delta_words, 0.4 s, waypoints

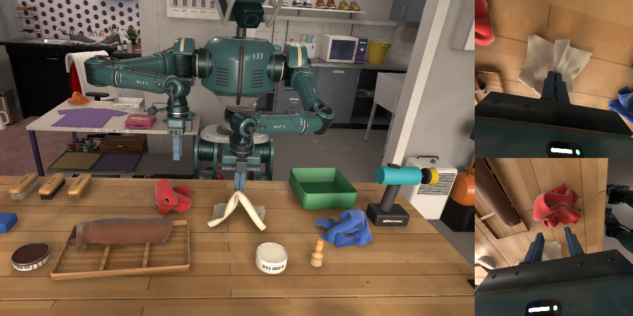R -165 440 939, 0 98 -18, -3 18 98, 40. L 33 508 861, 0 100 0, 100 0 5, 3. Base. Camera 604, 2 43 90, 100 -6 0

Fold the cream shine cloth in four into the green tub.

R right 0 L right 3 up 35 away 3 tipnear 2 open 1 B500500500
